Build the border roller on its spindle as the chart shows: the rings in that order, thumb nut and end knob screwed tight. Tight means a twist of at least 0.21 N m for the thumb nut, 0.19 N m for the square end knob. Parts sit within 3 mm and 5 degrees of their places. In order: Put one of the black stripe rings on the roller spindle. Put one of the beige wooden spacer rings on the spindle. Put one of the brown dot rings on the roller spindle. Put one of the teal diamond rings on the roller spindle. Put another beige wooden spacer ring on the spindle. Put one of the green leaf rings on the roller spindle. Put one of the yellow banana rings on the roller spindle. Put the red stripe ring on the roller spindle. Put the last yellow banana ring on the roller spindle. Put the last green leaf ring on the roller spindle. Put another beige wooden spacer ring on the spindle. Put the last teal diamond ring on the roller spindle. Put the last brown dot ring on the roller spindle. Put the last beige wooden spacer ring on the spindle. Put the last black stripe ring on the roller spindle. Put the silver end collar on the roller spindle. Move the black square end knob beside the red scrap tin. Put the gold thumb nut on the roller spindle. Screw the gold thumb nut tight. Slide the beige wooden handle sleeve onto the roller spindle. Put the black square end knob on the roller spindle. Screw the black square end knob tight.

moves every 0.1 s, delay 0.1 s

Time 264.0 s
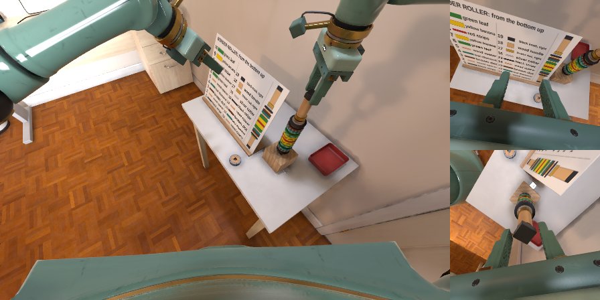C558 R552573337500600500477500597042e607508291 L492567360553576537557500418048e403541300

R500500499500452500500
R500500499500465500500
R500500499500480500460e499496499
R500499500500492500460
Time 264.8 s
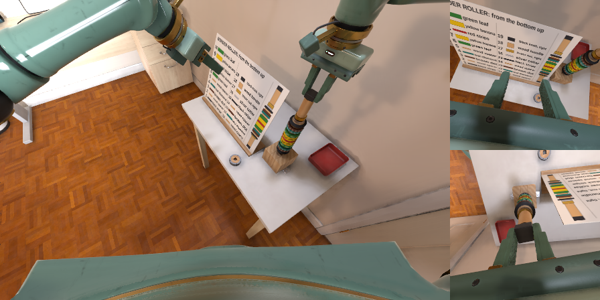C558 R552573337500600500442500581025e607507291 L492567360553576537557500418048e403541300

R500499499500550500500
R500499499500554500500
R500499499500555500500
R500499499500555500500
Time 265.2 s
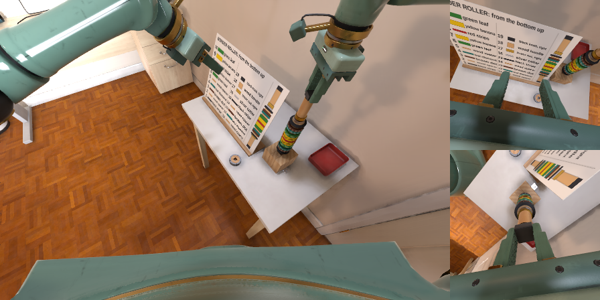C558 R552573337500600500526500597025e607509291 L492567360553576537557500418048e403541300

R500499499500555500500
R500499500500555500500e500500500
R500499500500555500500
R500499499500555500500
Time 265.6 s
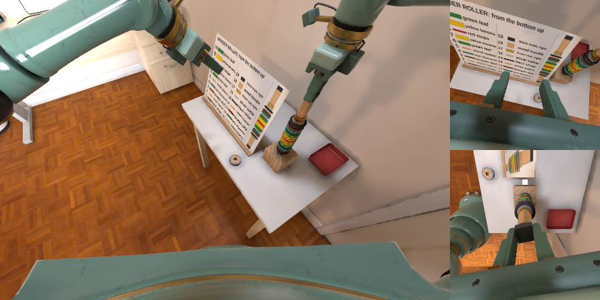C558 R552573337500600500588500547025e608510291 L492567360553576537557500418048e403541300

R500499499500555500500
R500499499500555500500
R500499499500555500500
R500499499500555500500
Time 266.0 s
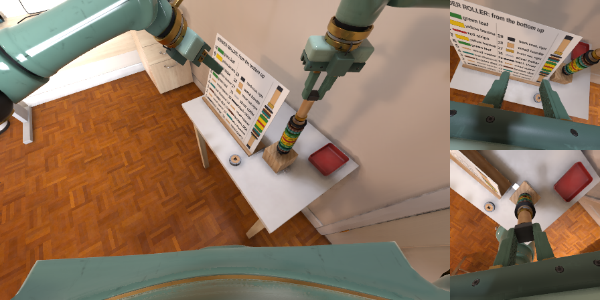C558 R552573337500600501594500467025e608512292 L492567360553576537557500418048e403541300

R500499500500555500500
R500499500500555500500e501502500
R500499499500555500500
R500499499500555500500
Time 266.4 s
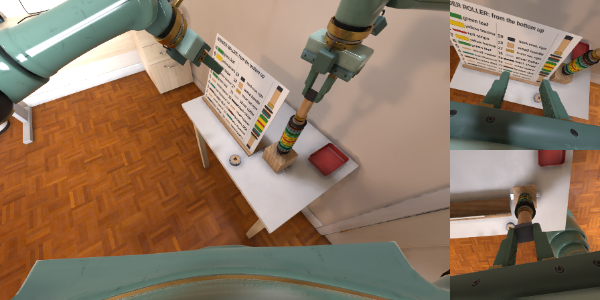C558 R552573337500600501549500413025e609514292 L492567360553576537557500418048e403541300

R500499499500555500500
R500499499500555500500
R500499499500555500500
R499499500500555500500
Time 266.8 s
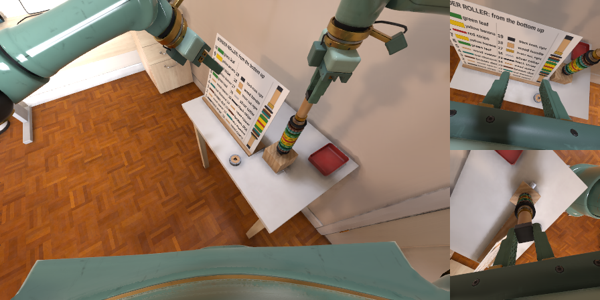C558 R552573337500600500469500405025e609517292 L492567360553576537557500418048e403541300

R500499500500548500500e500503502
R500499499500535500500
R500499499500520500500
R500499499500508500500
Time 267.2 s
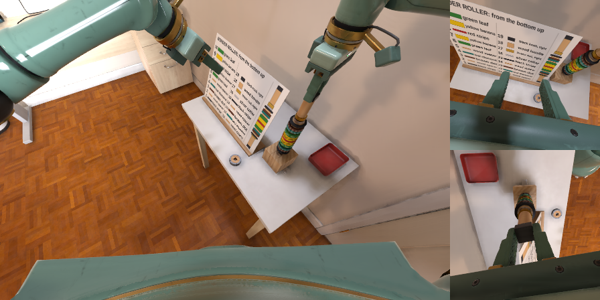C558 R552573337500600500424500435025e609518293 L492567360553576537557500418048e403541300

hold
hold
R500499499500500500517
hold
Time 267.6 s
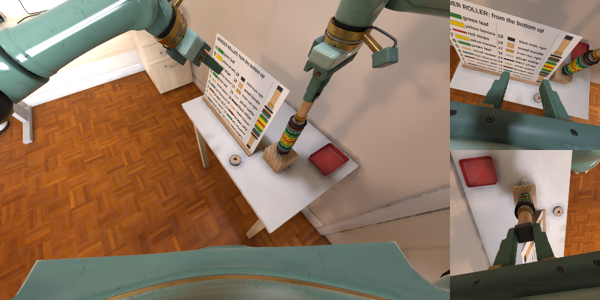C558 R552573337500600500423500436042e610518293 L492567360553576537557500418048e403541300

hold
hold
R500500500500496500500
R500500500500477500500
